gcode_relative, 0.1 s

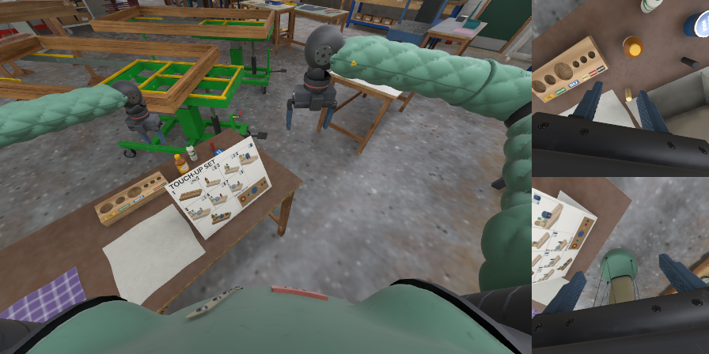R 621 -160 1289, 0 0 -100, 0 -100 0, 110. L 760 447 1125, -1 0 -100, 0 -100 0, 52. Base. Head -3 52. Camera 140 -2 1640, 61 -3 -79, -5 -100 0

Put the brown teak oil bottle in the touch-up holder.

T1 G91 G1 X0.3 Y0.3 Z-0.1
T2 G91 G1 X11.1 Y-6.2 Z-20.6
